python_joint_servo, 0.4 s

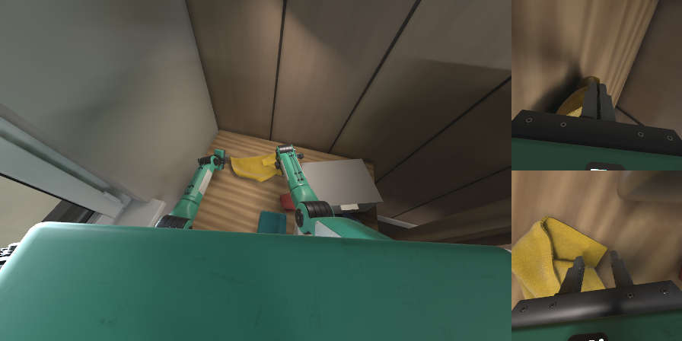R joints 31 -11 -2 43 -13 -71 80, 663 -124 842, 9 -7 -99, -93 -37 -6, 39. L joints 21 5 -7 55 28 -30 67, 733 214 865, 70 -22 -67, 67 -12 73, 2. Torso joints 927. Base. Head 3 58. Camera 125 4 1703, 53 3 -85, 5 -100 0
right.servo_j([0.547, -0.189, -0.043, 0.758, -0.227, -1.239, 1.391])
right.gripper.move(0.039)
left.servo_j([0.362, 0.081, -0.130, 0.963, 0.490, -0.528, 1.176])
left.gripper.move(0.002)
torso.move(0.927)
base.move(0.000, 0.000, 0.000)
head.move(0.052, 1.012)

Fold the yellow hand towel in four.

right.servo_j([0.552, -0.183, -0.041, 0.735, -0.224, -1.218, 1.388])
left.servo_j([0.364, 0.081, -0.130, 0.962, 0.488, -0.529, 1.177])
left.gripper.move(0.000)
head.move(0.050, 1.011)
